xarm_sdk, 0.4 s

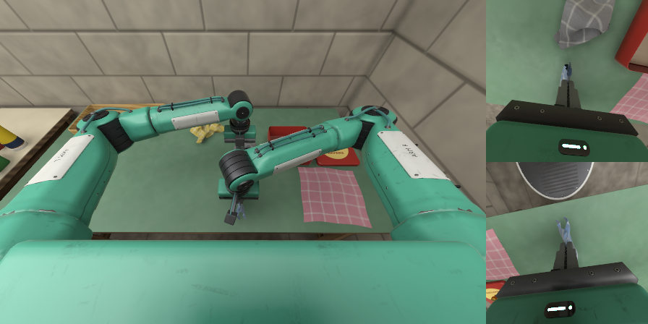R 339 12 147, 8 1 -100, 0 100 1, 2. L 542 12 147, -7 1 -100, 1 -100 -1, 2. Base. Head 0 54. Camera 129 0 659, 58 0 -81, 0 -100 0
right.set_servo_cartesian([338.9, 12.3, 146.7, 179.7, 4.3, 179.8])
right.set_gripper_position(16)
left.set_servo_cartesian([541.5, 12.2, 147.4, -179.7, 4.2, 0.5])
left.set_gripper_position(15)
base.move(0.0, 0.0, 0.0)
head.move(0.1, 54.3)

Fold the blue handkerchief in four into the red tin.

right.set_servo_cartesian([339.3, 10.2, 148.9, 179.9, 4.3, 179.9])
right.set_gripper_position(0)
left.set_servo_cartesian([541.6, 9.4, 149.2, -179.8, 4.2, 0.4])
left.set_gripper_position(0)
base.move(0.0, -0.1, 0.0)
